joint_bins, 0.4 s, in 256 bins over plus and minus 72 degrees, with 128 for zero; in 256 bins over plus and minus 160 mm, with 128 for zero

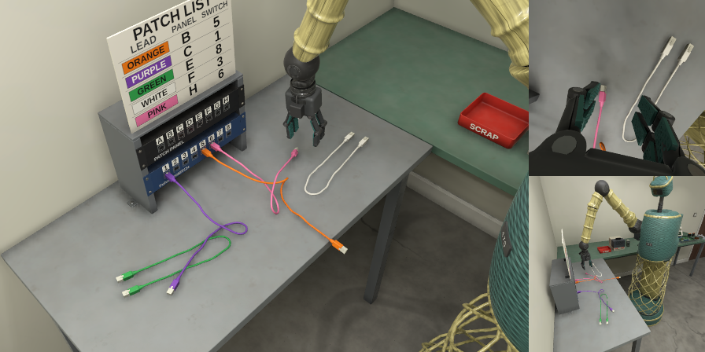R joints 136 14 -18 115 -5 -23 90, 597 -465 87, -8 -4 -100, -95 32 6, 65. Torso joints 720. Base. Camera 496 615 1029, 14 -68 -72, -98 -18 -2

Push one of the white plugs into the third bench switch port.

132 139 130 131 100 122 152 148 128 128 128 128
